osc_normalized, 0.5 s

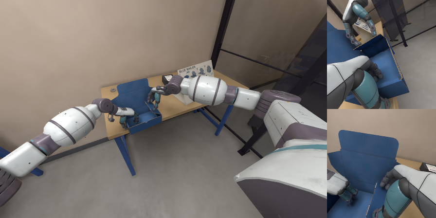R 737 -234 133, 1 40 -91, 100 0 1, 73, tips 20 12 153, 29 105 155, 6 106 154. L 721 -55 23, -1 0 -100, -26 96 0, 62, tips 22 -17 153, 30 -100 155, 6 -99 155. Base. Head -25 42. Camera 119 -34 663, 68 -31 -67, -42 -91 0

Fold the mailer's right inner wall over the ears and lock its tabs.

[-0.041, -0.071, -0.044, -0.177, 0.055, 0.671, 0.01, -0.006, -0.045, 0.004, 0.003, 0.025, -0.001, 0.000, -0.020, 0.003, 0.000, 0.000, 0.000, 0.000, 0.000, 0.000, -0.03, 0.000, 0.000, 0.000, -0.001, 0.006, -0.004, -0.008, -0.001, 0.002, 0.000, 0.000, 0.000, 0.000, 0.000]
